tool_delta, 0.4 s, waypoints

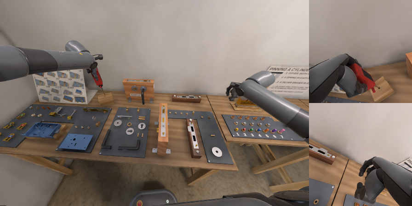R 483 449 494, 0 100 0, 32 0 95, 8, tips 18 29 108, 25 63 109, 6 44 75, -13 40 66. L -387 366 612, 0 100 0, 41 0 -91, 35, tips 16 -21 123, 26 -73 124, 6 -73 124, -13 -42 57. Base. Camera 611, 0 71 70, 100 0 0

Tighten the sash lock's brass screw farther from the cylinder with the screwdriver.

R499499500500500500501t500500500i500500500m500500500r500500499 L596621451500500500485t506454479i498526492m500525490r500501500 B500500500
